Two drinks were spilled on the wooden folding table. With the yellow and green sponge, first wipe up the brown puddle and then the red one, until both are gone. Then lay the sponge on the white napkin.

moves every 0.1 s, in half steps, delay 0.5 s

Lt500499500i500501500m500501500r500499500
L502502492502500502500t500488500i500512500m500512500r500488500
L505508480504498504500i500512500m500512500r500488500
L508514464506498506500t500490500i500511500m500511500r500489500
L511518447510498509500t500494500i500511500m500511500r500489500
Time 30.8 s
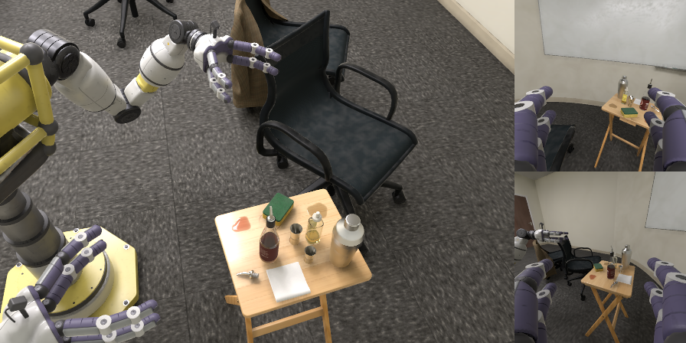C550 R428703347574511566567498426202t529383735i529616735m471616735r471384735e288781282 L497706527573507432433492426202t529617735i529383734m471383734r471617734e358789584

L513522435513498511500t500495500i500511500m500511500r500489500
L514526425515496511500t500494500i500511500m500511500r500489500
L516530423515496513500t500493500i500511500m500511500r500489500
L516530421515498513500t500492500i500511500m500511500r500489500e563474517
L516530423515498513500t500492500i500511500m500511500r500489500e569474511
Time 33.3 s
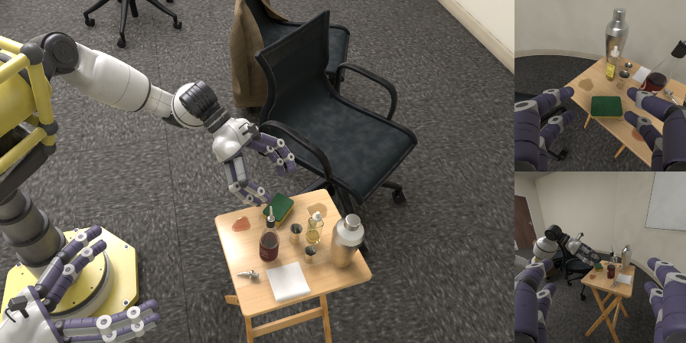C550 R429703347574511566567498426202t529383735i529616735m471616735r471384735e288781282 L515743442566562457445500416115t529570735i529430735m471430735r471570735e425772557

hold
L502502500
L508510496
L512520491
L515526489
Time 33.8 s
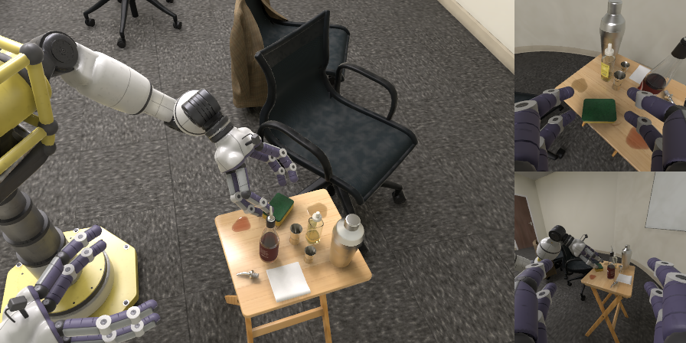C550 R428703347574511566567498426202t529383735i529616735m471616735r471384735e288781282 L516745436564564459446500416115t529570735i529430735m471430735r471570735e428772550

L517530489
L517530489
L514526491e488514495
L512522493
L508518494
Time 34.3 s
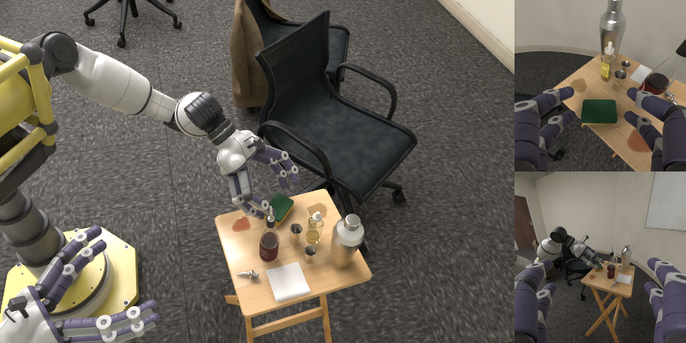C550 R428703347574511566567498426202t529383735i529616735m471616735r471384735e288781282 L518748435564565458445500416115t529570735i529430735m471430735r471570735e427772550

L504512496
hold
hold
hold
L500500502500498500500t500489500i500512500m500512500r500488500
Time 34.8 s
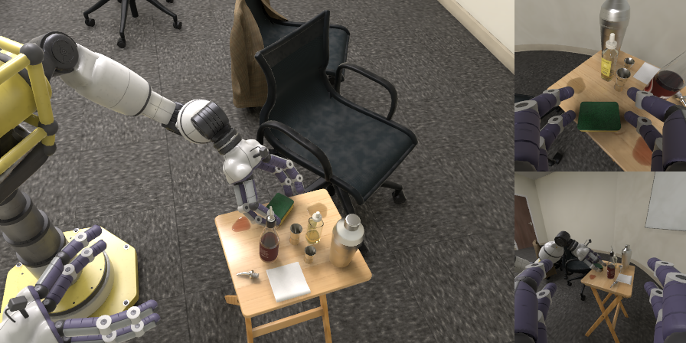C550 R428703347574511566567498426202t529383735i529616735m471616735r471384735e288781282 L522755432564565458445500416115t529570735i529430735m471430735r471570735e425775549

hold
Lt500488500i500512500m500512500r500488500
Lt500497500i500504500m500504500r500496500
Lt500487498i500517497m500518497r500482497
Lt500496499i500505499m500505499r500495499
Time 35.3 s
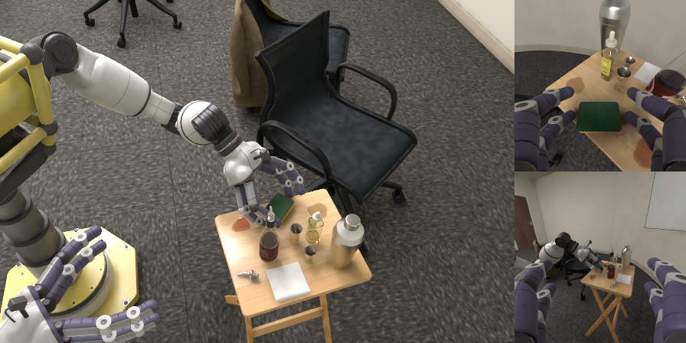C550 R428703347574511566567498426202t529383735i529616735m471616735r471384735e288781282 L522756432564564458445500416114t529570735i529431735m471431735r471569735e425775549

Lt500485497i500519496m500521496r500479496
Lt500503501i500494502m500499501r500501501
L502490500500502500500i500493502r500502501
L508476502500506500500m500495502r500506502
L518468505500512500500m500499500
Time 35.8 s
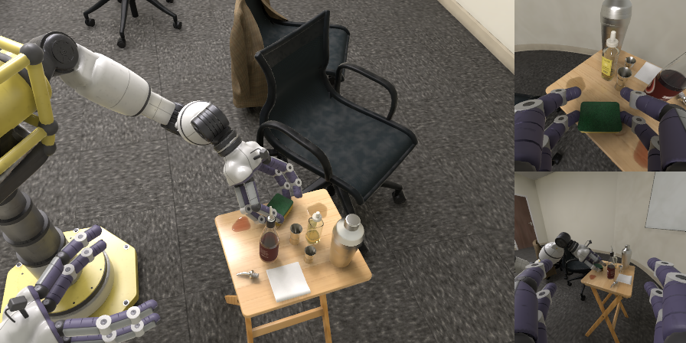C550 R428703347574511566567498426202t529383735i529616735m471616735r471384735e288781282 L522756432565564459446500416076t529552734i529450733m471447734r471553734e425775549

L531472510500520500500
L541482514500526502500m500501500r500498499e518470533
L549490518498532502500m500502500r500497499e516470537
L551494519498534500500m500503500
L551496521498532500500r500496499
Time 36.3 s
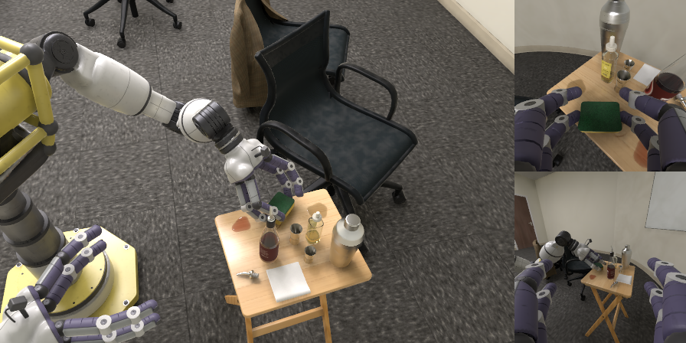C550 R428703347574511566567498426202t529383735i529616735m471616735r471384735e288781282 L523754432564564458445500417080t529553735i529448735m471445735r471555735e426774549

L547496520498530498500m500504500
L545498520498528498500m500504499r500496499
L539500516498524498500m500505499
L533502514498520500500r500496500
L525508511500516500500
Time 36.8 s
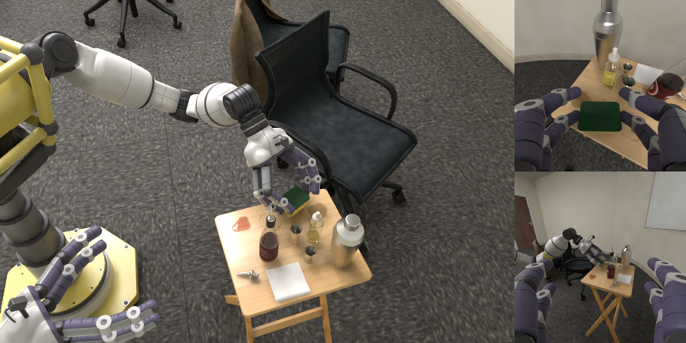C550 R428703347574511566567498426202t529383735i529616735m471616735r471384735e288781282 L534750435549565442424500435082t529554735i529447735m471444735r471556735e432765557

L518516507500512498500m500504500e504498494
L512516503500506498500m500505500
hold
Lr500496499
Lm500504499
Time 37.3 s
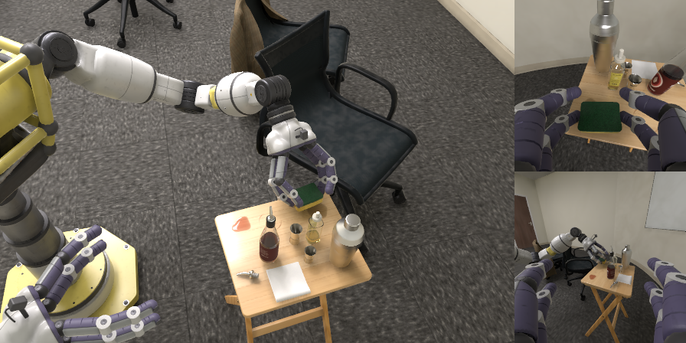C550 R428703347574511566567498426202t529383735i529616735m471616735r471384735e288781282 L544749439534564431411499455082t529554735i529447735m471445735r471555734e437757561

hold
hold
L502512500r500496500
L502524500
L500528500m500503499
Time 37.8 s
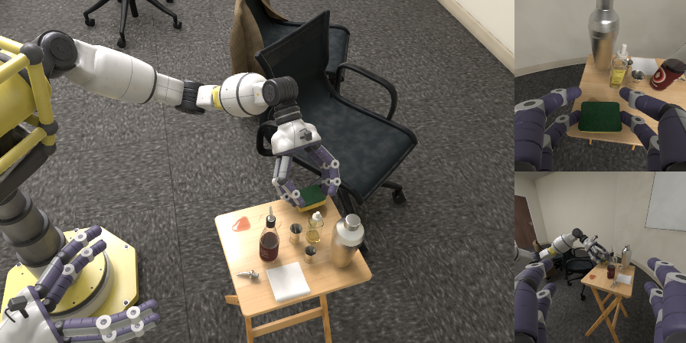C550 R428703347574511566567498426202t529383735i529616735m471616735r471384735e288781282 L546752439531564430409500459082t529554735i529447735m471447735r471554735e438757560

L500520500
L512510501
L530502498m500503500
L552500489m500502500e528486465
L567500483e536482450
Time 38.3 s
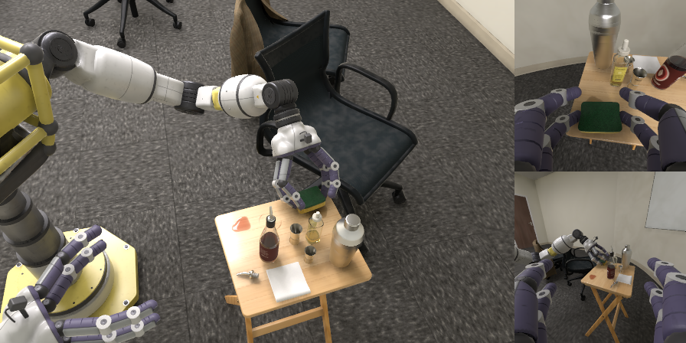C550 R428703347574511566567498426202t529383735i529616735m471616735r471384735e288781282 L546755439531564430409500459082t529554735i529447735m471447734r471554735e437757560

L561500479
L537500482
L503500490m500502500
L472500497
L444500511
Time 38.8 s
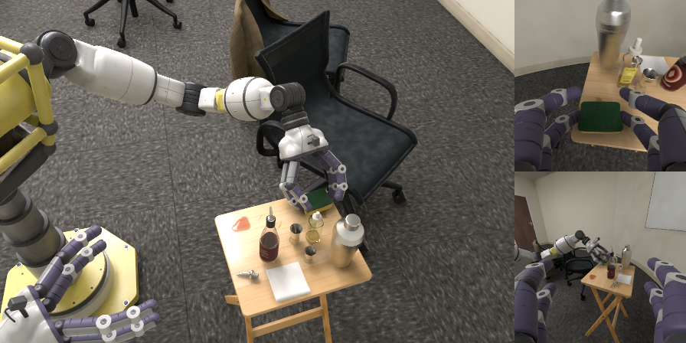C550 R428703347574511566567498426202t529383735i529616735m471616735r471384735e288781282 L554757438531564430409500460082t529554735i529447735m471447734r471554735e439757557

L433502519e462526544
L443502521e468522538
L459498516m500504500r500497499e479510525
L472484505e495498512
L472468493e504492504
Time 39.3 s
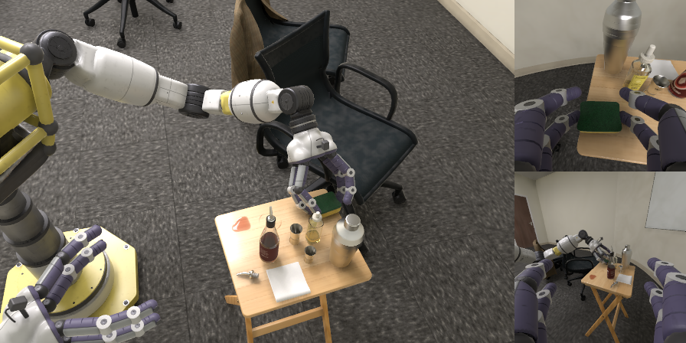C550 R428703347574511566567498426202t529383735i529616735m471616735r471384735e288781282 L558757435531565430409500459082t529554735i529447735m471446734r471553735e443754552

L449468477r500498500e502498500
L420474464e492510502
L402484455m500504500e482518503
L402494453e482522499
L399496451e482522495
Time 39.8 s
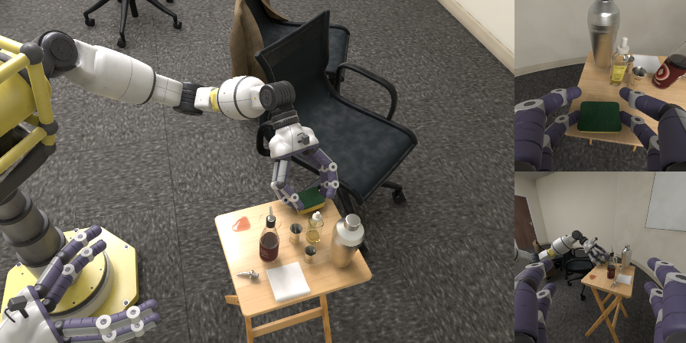C550 R428703347574511566567498426202t529383735i529616735m471616735r471384735e288781282 L545755439533564430409501458082t529554735i529447735m471446735r471553734e436759561

L402498453m500504499e484522493
L406500457e484522491
L416506462e485520489
L438514471e486518491
L459518480e486514495
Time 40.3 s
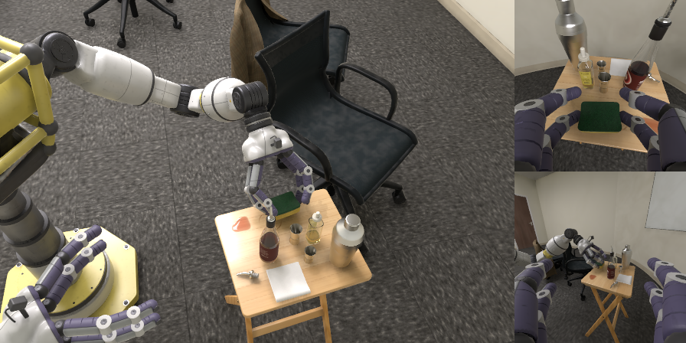C550 R428703347574511566567498426202t529383735i529616735m471616735r471384735e288781282 L522749429533564431409501458082t529554735i529446735m471446735r471554735e433762562

L484512491r500496499
hold
L500500500
Lr500497500
hold
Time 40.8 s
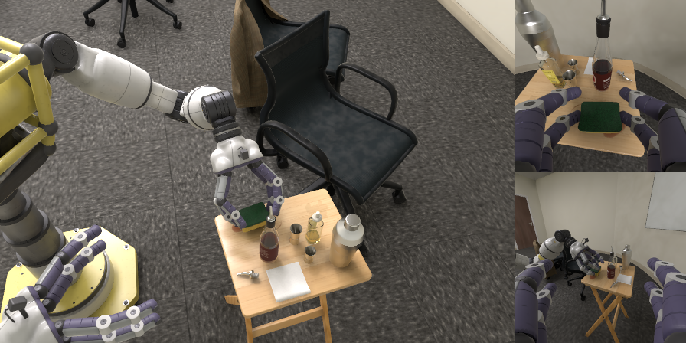C550 R428703347574511566567498426202t529383735i529616735m471616735r471384735e288781282 L501751419533564431409501458082t529554735i529446735m471447735r471554735e428768560

L502502500
L500514500
L500524500m500503499
L500526500
L498518500
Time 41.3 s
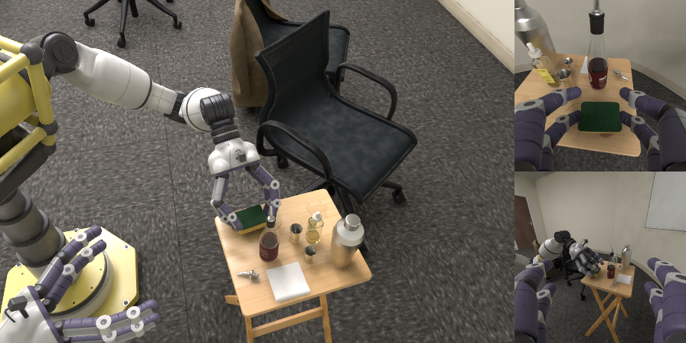C550 R428703347574511566567498426202t529383735i529616735m471616735r471384735e288781282 L499752418532564430409500459082t529554735i529446735m471447735r471554734e427769559

L486508499
L472502495m500503500r500496500
L450502497e482514503
L434502499e476516507
L438500505r500497499e479512513
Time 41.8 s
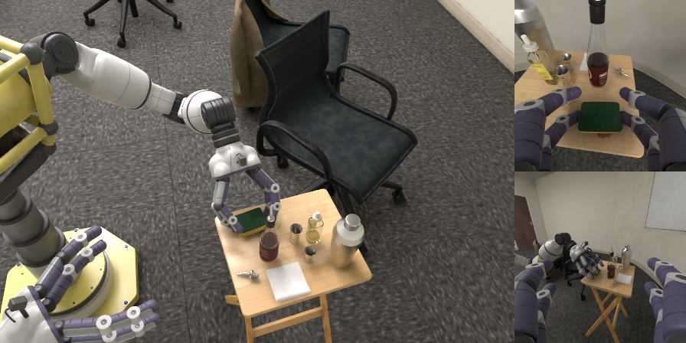C550 R428703347574511566567498426202t529383735i529616735m471616735r471384735e288781282 L499756418531564430409500459082t529554735i529446735m471447734r471554735e425770560

L460500508e487506513
L495502510e498498508
L524502509e508492504
L554502503e520486493
L570500498m500504500e527484485
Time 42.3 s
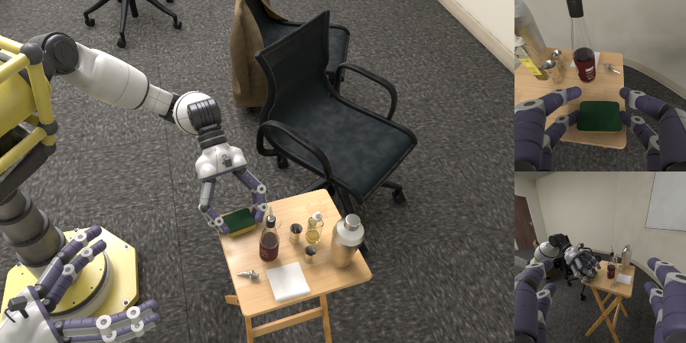C550 R428703347574511566567498426202t529383735i529616735m471616735r471384735e288781282 L487757418532564430409500459082t529554735i529446735m471446734r471553735e421773562

L560500493e523488483
L538498492e517492485
L511484489e515494485
L487468487502498500500r500496500e521490479
L461450474506498502500e534484460
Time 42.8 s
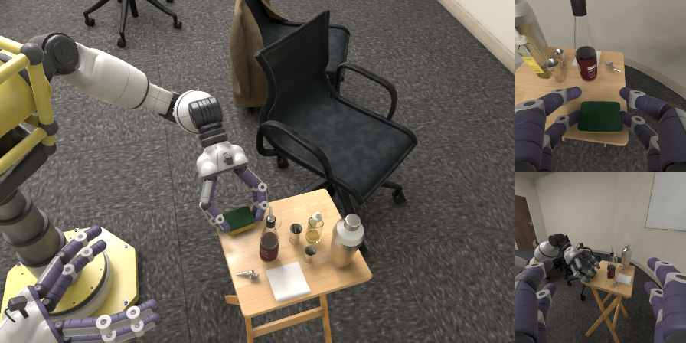C550 R428703347574511566567498426202t529383735i529616735m471616735r471384735e288781282 L492757420531564430409500459082t529554735i529446735m471446735r471554734e420773564

L446442461510496503500m500503499e549476439
L437446441514498505500e564470415
L436452429516500507500e569464394
L444458415518502509500e572456374
L455464408520502509500e567446364
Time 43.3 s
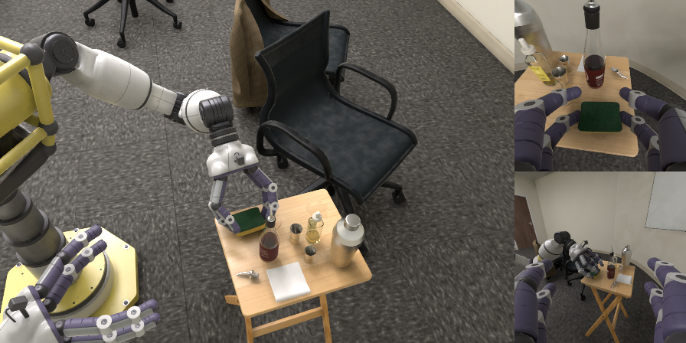C550 R429703347574511566567498426202t529383735i529616735m471616735r471384735e288781282 L496752417531565431409499459082t529554735i529446735m471447735r471554734e426770559

L473470399523504511500e563436357
L489476394523504511500e553430355
L507482394523504513500e543426360
L523488395523506511500e533422368
L541492402522506509500e526418383
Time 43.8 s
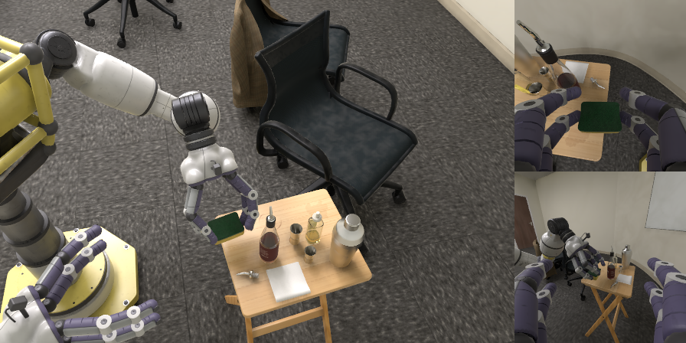C550 R428703347574511566567498426202t529383735i529616735m471616735r471384735e288781282 L481740400528575440409500458082t529554735i529446735m471446734r471553735e441762536

L556498413520506507500e521414403
L574502428518506505500e531394440
L587508446514506505500m500503500e539380478
L601512473508504502500e536392504
L608516493504502500500e522424507
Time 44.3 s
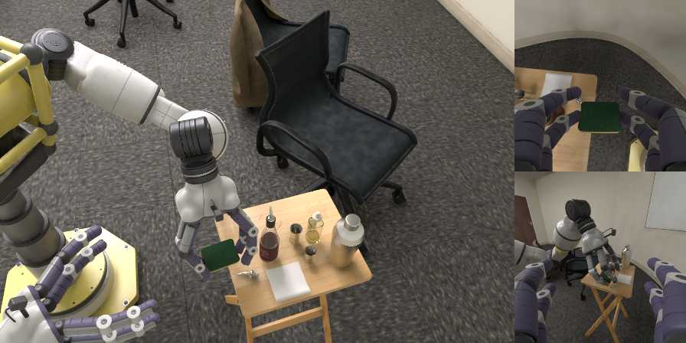C550 R429703347574511566567498426202t529383735i529616735m471616735r471384735e288781282 L481736373517589458408500461082t529554735i529446735m471446734r471553735e455743498

L607522511500502500500
L603528519498502498500
L591534525498500496500
L575538524
L551536519r500497499
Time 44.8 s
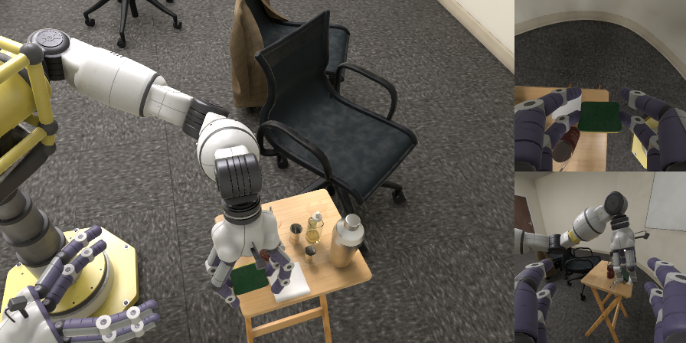C550 R428703347574511566567498426202t529383735i529616735m471616735r471384735e288781282 L500738359509596475406500466082t529554735i529446735m471446735r471553735e462712480

L533534514498500494500m500504499
L516520507
L506508504
hold
Lr500497500
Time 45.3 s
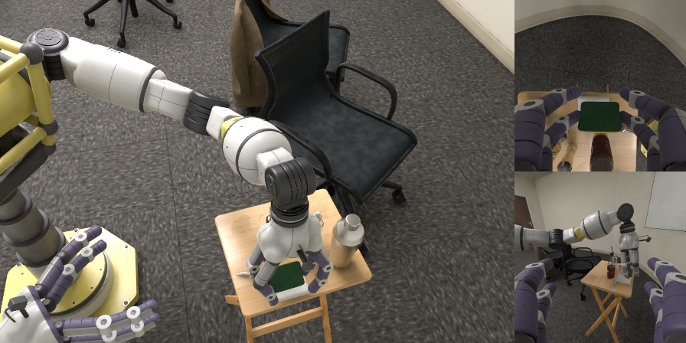C550 R428703347574511566567498426202t529383735i529616735m471616735r471384735e288781282 L525746364506597477405498468082t529554735i529446735m471446735r471553735e464703479

hold
hold
Lm500503500
L500506500
L500516500
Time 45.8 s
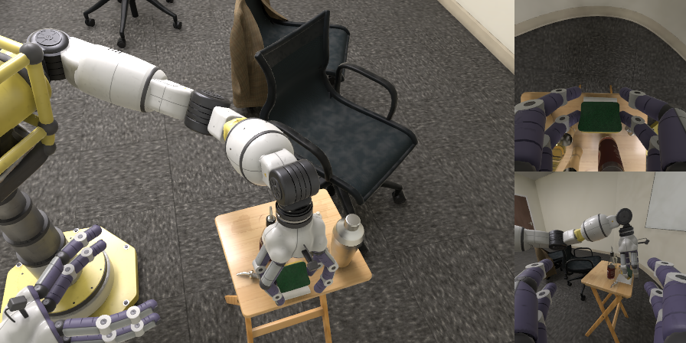C550 R428703347574511566567498426202t529383735i529616735m471616735r471384735e288781282 L528749365508597476405500469082t529554735i529446735m471447734r471554734e464705481

L500524500
L500528500m500504500r500496500
L500524500e496520500
L500520500
L500518500
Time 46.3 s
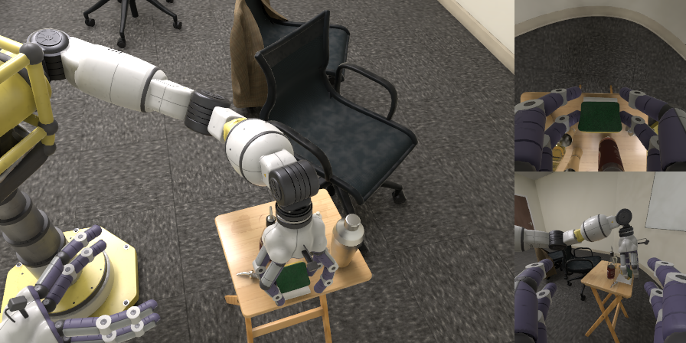C550 R428703347574511566567498426202t529383735i529616735m471616735r471384735e288781282 L528750365508597476405500468082t529554735i529446735m471446735r471554735e464705481

L500518500
L500514500
Lr500496499
L500500500
hold
